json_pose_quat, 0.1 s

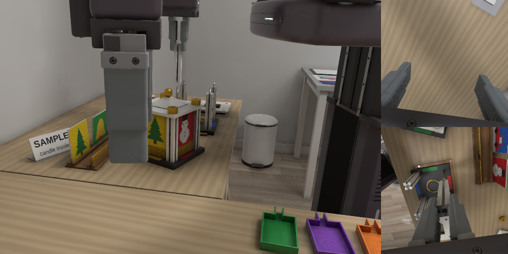R 332 -111 233, 0 -1 -100, 97 -25 0, 17. L 398 503 216, 0 0 -100, 0 100 0, 94. Base. Camera 372 800 314, -8 -94 -32, -100 8 3
{"right": {"position": [0.332, -0.111, 0.233], "rotation": [0.003, 0.790, 0.613, -0.002], "gripper": 0.017}, "left": {"position": [0.398, 0.503, 0.216], "rotation": [0.001, 0.000, -1.000, 0.001], "gripper": 0.094}, "base": [0.000, 0.000, 0.000]}

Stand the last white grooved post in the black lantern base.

{"right": {"position": [0.332, -0.111, 0.229], "rotation": [0.004, 0.790, 0.613, -0.002], "gripper": 0.000}}
